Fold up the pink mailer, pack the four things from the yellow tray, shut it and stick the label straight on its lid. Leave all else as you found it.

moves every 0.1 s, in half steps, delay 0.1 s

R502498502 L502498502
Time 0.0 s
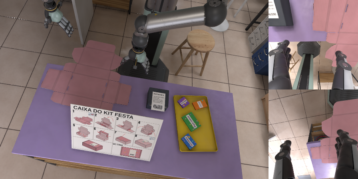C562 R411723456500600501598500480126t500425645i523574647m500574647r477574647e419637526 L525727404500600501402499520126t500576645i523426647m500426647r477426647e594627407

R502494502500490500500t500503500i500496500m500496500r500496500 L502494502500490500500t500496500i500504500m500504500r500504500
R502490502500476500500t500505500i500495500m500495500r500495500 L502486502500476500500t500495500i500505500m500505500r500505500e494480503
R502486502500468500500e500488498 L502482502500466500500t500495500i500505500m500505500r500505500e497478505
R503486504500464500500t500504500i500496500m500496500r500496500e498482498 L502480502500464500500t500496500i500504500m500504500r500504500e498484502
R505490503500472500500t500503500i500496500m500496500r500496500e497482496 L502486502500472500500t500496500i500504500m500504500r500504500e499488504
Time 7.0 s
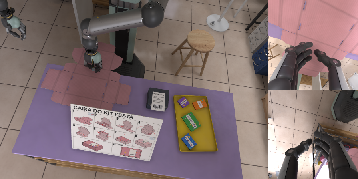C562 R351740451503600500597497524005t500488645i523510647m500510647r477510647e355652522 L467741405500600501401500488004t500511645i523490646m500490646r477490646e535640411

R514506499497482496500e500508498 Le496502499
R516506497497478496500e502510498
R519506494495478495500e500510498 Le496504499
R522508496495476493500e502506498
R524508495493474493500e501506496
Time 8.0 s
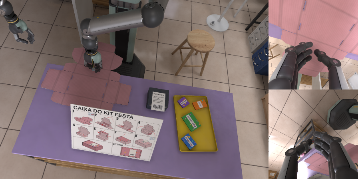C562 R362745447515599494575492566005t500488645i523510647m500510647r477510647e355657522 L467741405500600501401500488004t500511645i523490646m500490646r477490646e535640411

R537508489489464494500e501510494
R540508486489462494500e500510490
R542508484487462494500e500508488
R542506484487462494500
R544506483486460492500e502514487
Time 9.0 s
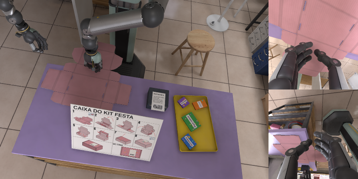C562 R386750435534593488504511599005t500488645i523510647m500510647r477510647e356663515 L467740405500600501401500488004t500511645i523490646m500490646r477490646e535640411

R546498483483458497500e502510477
R545496481481456498500e501506475
R541494482481458498500e501504475
R540494484482460500500e501504475
R538494484482460500500e501502475
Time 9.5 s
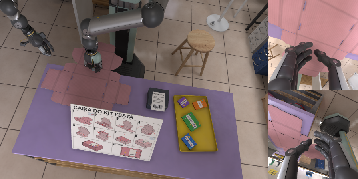C562 R396749430541591488470526592005t500488645i523510647m500510647r477510647e356664510 L467741405500600501401500488004t500511645i523490646m500490646r477490646e535640411

R536492487482460500500e501500475
R534490487482462500500e501496475
R533492490484462501500e502494477
R529492490484464501500e501494475
R525490491484466501500e501494475
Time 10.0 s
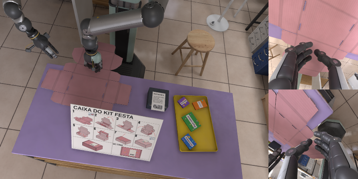C562 R406748426545589489437540567005t500488645i523510647m500510647r477510647e356663503 L467741405500600501401500488004t500511645i523490646m500490646r477490646e535640411

R521490492486468503500e502492479
R519492494486470503500e502492477
R517492495486472503500e501490485
R516492497488474502500e501488485
R514490497488476502500e501490484
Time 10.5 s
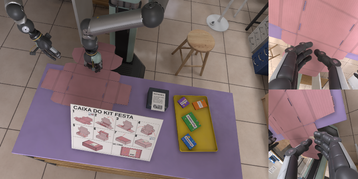C562 R410746424546588491421546541005t500488645i523510647m500510647r477510647e356660499 L467741405500600501401500488004t500511645i523490646m500490646r477490646e535640411

R512492498490478502500e502490487
R510494498492480502500e503492483
R508494498492482502500e502492487
R506494499492484502500e501492494
R504494499492486502500
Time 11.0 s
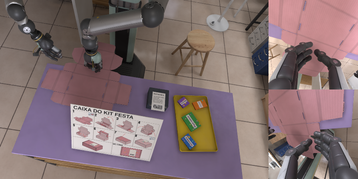C562 R412745423547588492415547524005t500488645i523510647m500510647r477510647e356657496 L467741405500600501401500488004t500511645i523490646m500490646r477490646e535640411

R504494501494490501500
R505496503496492501500e500492492
R504496501498494500500
R504496499498496500500
hold
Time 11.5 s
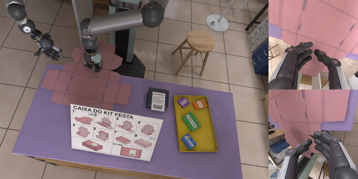C562 R412744423547588493413547515005t500488645i523510647m500510647r477510647e356656495 L467741405500600501401500488004t500511645i523490646m500490646r477490646e535640411

hold
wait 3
R503496504
hold
hold
R502500502 L502502502500494500500
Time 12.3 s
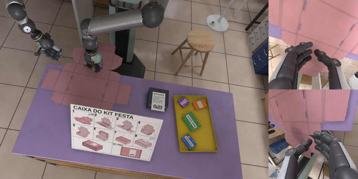C562 R413744423547588492413547514005t500488645i523510647m500510647r477510647e356656496 L467741405500600501401500488004t500511645i523490646m500490646r477490646e535640411

R505516503 L505522495500464500500
R505532503 L510542488498432500500
R504540501 L513550485498418500500
R505542503500500502500 L513552485498414500500e500540500
R505542503 L511552484498416500500e492532502
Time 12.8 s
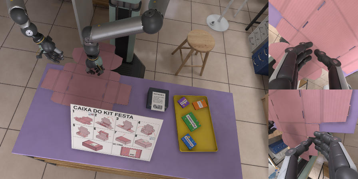C562 R413751423547588493413547514005t500488645i523510647m500510647r477510647e357658494 L468750403500600501419500441004t500511645i523490646m500490646r477490646e536648410

R503542506 L509552486498416500500e494544503
R503542506 L510552488500414500500e499554504
R505538503 L510550488500420500500
R504522501 L505540493498452500500
L500530500498482500500
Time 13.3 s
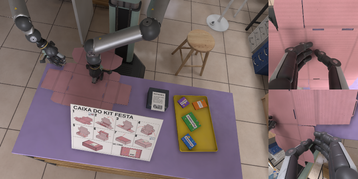C562 R414763424546588493413547514005t500488645i523510647m500510647r477510647e358662491 L470764398500600500483500401002t500509644i523490646m500490646r477490646e536661411

R500498502 L501522504t500502501
Lt500503501i500500501m500500501r500500501
Lt500504501
hold
Lt500504502r500500502
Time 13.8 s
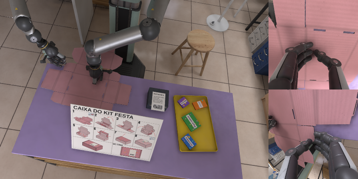C562 R414763424546588493413547514005t500488645i523510647m500510647r477510647e358662491 L470764398500600499485499401002t500510644i523491646m500491646r477491646e535662411

Lt500500501m500499501r500499501
R502498498 Lt500497499i500501500m500501500r500501500
R499498496 Lt500495499
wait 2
Lt500498499i500501500
hold
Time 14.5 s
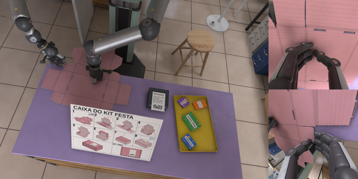C562 R413762424546588493413547514005t500488645i523510647m500510647r477510647e358662491 L470764398500600500484500401000t500508643i523492645m500492645r477492645e535662411

R504506499 L498520502t500499500r500500501
R508520498 L496516503
R510524498 L494516503r500500501
R514512497
R514504499i500501501m500501501
R512502500i500502501
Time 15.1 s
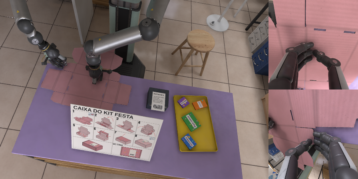C562 R415766423546589492413546514003t500488645i523508645m500508645r477510647e359664489 L470764398500600500485500401000t500507643i523493645m500492645r477492645e534662411

R510500500i500502502m500502502 Lt500500501r500499501
R510498500501500496500 Lt500501501i500499501
R508494500500500490500
R506492501497498482500 Lm500499501
R506486501496498480500 Lt500502501r500498501
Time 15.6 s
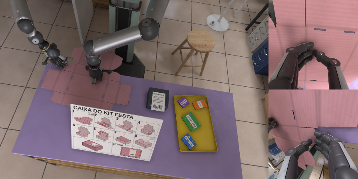C562 R416764423548587492414549515006t500488645i523512648m500512648r477510647e359663489 L469764398500600500485500401000t500507643i523493645m500492645r477492645e534662411

R510478500497500482500i500497499m500497499
R516472499497500486500i500496498m500496498
R522466498i500494497m500494498
R528466497i500492497m500492497
R534468497i500491497m500490497
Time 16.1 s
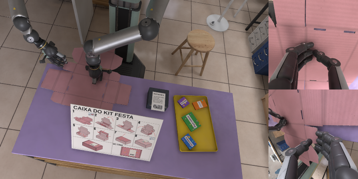C562 R417759423558581490420559514010t500488645i523516649m500516648r477510647e357662493 L469764398501600500485500401000t500507643i523493645m500492645r477492645e534662411

R520488500t500496500i500495497m500494497r500503500
R491518508502498500500t500493500i500500497m500499498r500507500
R480542510t500493500i500505499m500504499r500507500
R487550507i500507501m500506500
R506540501i500506502m500506501
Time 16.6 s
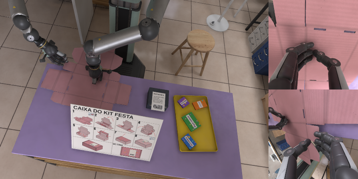C562 R416760424557581491420558514013t500482645i523513645m500513645r477516647e358663493 L469764398500600500485500401000t500507643i523493645m500492645r477492645e534662411

R526516497
R533486493498500502500m500502501
R533458492499500506500m500501501
R535446489502500512500t500501500i500498500m500498501r500498500
R546448487503500518500t500504499m500499500
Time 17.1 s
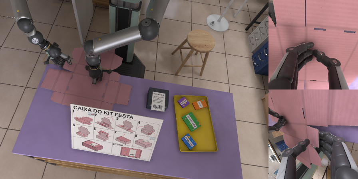C562 R422760422556582490419557513020t500481645i523518647m500518646r477518647e358664491 L469764398500600500485500401000t500507643i523493645m500492645r477492645e534662411

R558460483505500524500t500510496i500495498m500496498r500495498e516486444
R564476483505500526500t500517493i500492497m500493497r500492497
R564494483505500527500t500515493i500492497m500493497r500492497 Lt500501501
R560510486506500529500t500516492i500490497m500491497r500490497
R553520488504500532500t500515492i500491496m500492497r500490496
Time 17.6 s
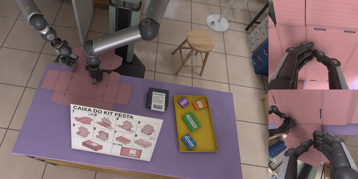C562 R437752418535594495408535516005t500491642i523513645m500514645r477514645e366662471 L469764398500600499485500401000t500507643i523493645m500492645r477492645e534662411

R544530487504500532500
R535534489504500530500t500515492i500493497m500494498r500492497
R521534494505500527500t500511495i500496500m500496500r500494499
R508526498504500520500t500505498
R500514500t500506498i500499501
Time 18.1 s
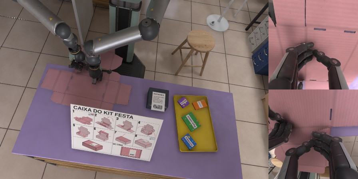C562 R446759416510599499402510516000t500495640i523507642m500510644r477507643e380664453 L469764398500600500485500401000t500507643i523493645m500492645r477492645e534662411

Rt500507497m500497499r500499500
Rt500508496m500496499r500499500
Rt500509495i500499499m500496498
R494508503500500502500t500507496i500500499m500498499
R496516501501500504500t500506497i500501500r500501500
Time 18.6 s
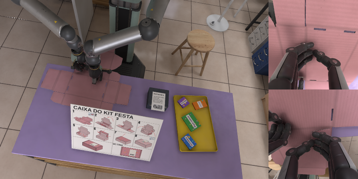C562 R447760416507600499401507516000t500495641i523506643m500509644r477506643e382665450 L469764398500600499485499401000t500507643i523493645m500492645r477492645e534662411

R498522500t500505497
R498522500m500499500
R498516500i500501501r500501501
Rm500499500
hold
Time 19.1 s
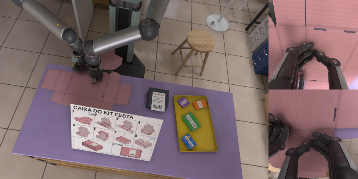C562 R448763416505600499401505516000t500494641i523507643m500509644r477507643e384667449 L469764398500600499485499401000t500507643i523493645m500492645r477492645e534662411

Rt500506497
hold
R496510501
R496516501
R496522503
R498524500
R498526500
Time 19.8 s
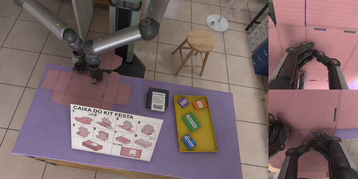C562 R448764416505600499401505516000t500494641i523507643m500509643r477506643e384667449 L469764398500600499485499401000t500507643i523493645m500492645r477492645e534662411

Rt500508496i500499500
R498512502m500498500r500499501 L511504504498518502500
R496490503t500509495e498484498 L532482506489546504500t500502501
R497472494500520500500e498462492 L553462508483564505500
R501464485500554502500t500506497e507458484 L558446513482570510500t500504501i500498501m500499501r500499501
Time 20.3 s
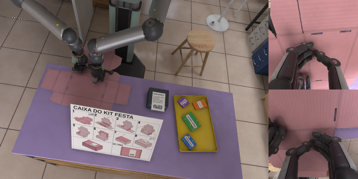C562 R447762415505600499402505518000t500496640i523506643m500510644r477506644e384666449 L473762398497600494464493407000t500508644i523492646m500491646r477491645e539660410

R506468480500576502500t500506498i500498500m500495499r500498500e517468480 L563458520482570512500i500498501
R503474475500582502500t500505498e519466480 L568478523485570515500t500503501
R501484473502582502500t500505498m500495499r500499500e522476479 L570494527487570517500
R499502474502582502500t500504499i500500501m500495499e521500484 L571500529489568518500
R497516476502584502500t500491505i500505503m500501502r500506503e518518488 L573500529492568520500
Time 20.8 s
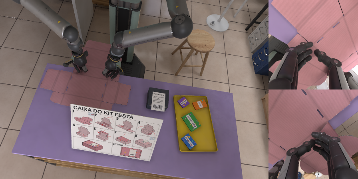C562 R447756408501600498437502577000t500497640i523504643m500511645r477504644e388656444 L490755404477596486418473450004t500511644i523491647m500490647r477490646e568649408

R497524482502576500500m500499502e513524493 L566498526493564518500
R498516492500544500500i500504502m500499501 L538498517496538511500
R498506500500514500500
L498500502
hold
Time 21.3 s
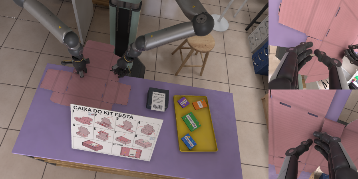C562 R447760405500600499476501597002t500489645i523509646m500509646r477510646e390660443 L501755408463593493409462483004t500511645i523491647m500490647r477490646e591648414

hold
hold
R500502502500510500500m500501501 L509498506498510502500
R500508500500526500500m500502501 L520502508499522506500
R498520492502550500500 L531524504500542512500
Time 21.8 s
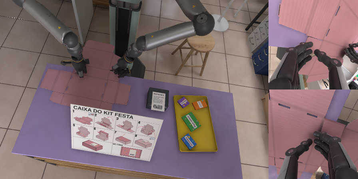C562 R446760405500600499484501599003t500489645i523509646m500509647r477510647e390661443 L503755408461592496409461490004t500511645i523491647m500490647r477490646e595648415

R497528486502566500500 L536544499501556518500e543542524
R502528487500546500500 L526534499501540514500e534538520
R505524495500516500500 L510510500
R503516504
hold
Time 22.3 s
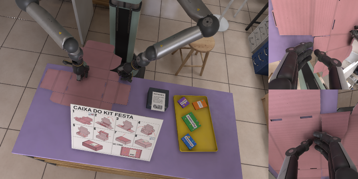C562 R446765402500600500517500599002t500490644i523509646m500510646r477510646e392665442 L508761408453588507413452514004t500511645i523491647m500490647r477490646e601655419

Rt500498501i500501501m500502501
hold
Ri500502501 L500500500
Rt500497501
Rr500501501 L498500500
L496500499
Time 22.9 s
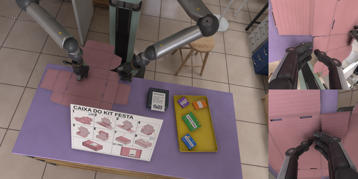C562 R446765402500600500517500599002t500490644i523509646m500509646r477510646e392665442 L507761408453588507413453514004t500511645i523491647m500490647r477490646e601654419

Ri500503501m500503501
Rt500497502
Rm500503502
Rt500496502i500503502
R501516504m500503502r500502501 L496506501
R497516505i500504502 L490520500
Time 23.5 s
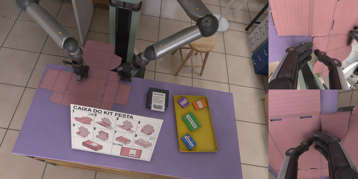C562 R446765402500600500517500599002t500490644i523509646m500509646r477509646e392665442 L507761408453588507413453514004t500511645i523491647m500490647r477490646e601655418

R494516503t500495502 L486524501
Rm500504502 L484514501
L484504503
L488504502i500498501m500498501
Rt500494503 L488502502i500498501m500498501
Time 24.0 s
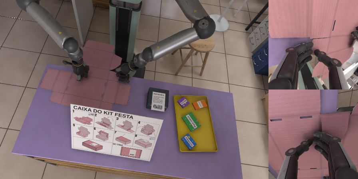C562 R446765402500600500516500599002t500490644i523509646m500509646r477510646e392665442 L504764408454588507413453514003t500511645i523491646m500491646r477491646e598657417

Ri500505502 L488498502500500502500i500498501m500498501r500499501
Rr500502502 L490494502502500508500
Rm500504502 L492492502503502518500
Rt500493503 L492486502504502522500
Rr500502501 L490478502503500518500i500503499m500503499
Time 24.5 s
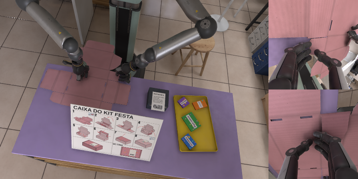C562 R446765402500600500516500599002t500490645i523510646m500510647r477510647e392665442 L504763408447584508417447513008t500512645i523486648m500486648r477490647e600658419

Rt500492503 L484470503501500514500i500505498m500505498
Ri500505502 L478468504i500507498m500507498
L471466506501502504500i500508497m500509497
Rr500502501 L473470505i500505499m500505499
L491484504t500504500i500497500m500497500r500497499
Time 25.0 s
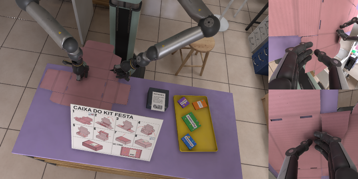C562 R446765402500600500517500599003t500489645i523510647m500510647r477510647e392665442 L499754409441580509421440513002t500512645i523491646m500492646r477490647e603656420

Rt500492503 L524512499500500498500t500507500i500492500m500491500r500493499
L538536499t500507500i500491500m500491500
L520546500r500495500
Ri500504502 L494540503t500503500
Rt500491502 L472518503
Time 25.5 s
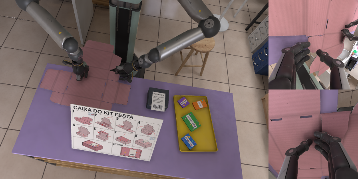C562 R446765402500600500517500599003t500489645i523510647m500510647r477510647e392665442 L503762409441581509420441513019t500519645i523482646m500482646r477483646e604660421

L464490505499500496500e470494481
L460464504499500494500i500500501m500500501e469476479
L449448502498502492500i500502499m500502499e458466474
L437442500497502486500t500495499i500508498m500508498r500502500
Rt500495502 L425452500495502483500t500495498
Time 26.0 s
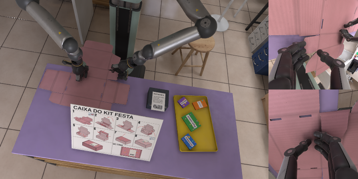C562 R445765401499600500517501599007t500485645i523510647m500510647r477510647e392665442 L496754409450586508415449512031t500519645i523470648m500470648r477483646e595653416

Rm500504501 L417472504494502479500
Rt500498501 L415494504495502476500
Rt500499501r500503500 L417512504497502474500t500498499
R499508504502510498500t500495501i500509501m500507501r500508500 L425528504497504474500t500498499i500511498m500511498r500501499
R492486502502534498500t500491501i500513501m500512501r500512500e494488501 L434536505495504474500t500499500
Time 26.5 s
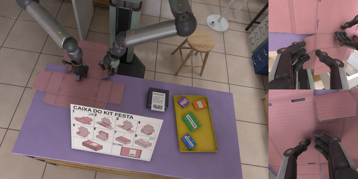C562 R446765401499600499520501598012t500484646i523511647m500513647r477512647e392665442 L480752410475597504404475514023t500514643i523472647m500473647r477485646e563647407

R483464497502554498500t500487500i500517500m500513500r500511500e490466500 L453536507495502474500m500509499r500500499
R483446495500560500500t500492499i500509499m500509499e491448498 L473524507495500476500r500499500
R486440503498562500500t500498499i500502499m500503499e490440500 L487518509497500482500t500499500i500502500m500502500r500501500
R485442509498562500500t500501499m500500499r500501500e485446507 L495516507498502488500t500502502i500500501m500501500r500500501
R482446510500562500500m500499500e487448509 L498512502t500500502i500502501m500504500r500502501e474506505
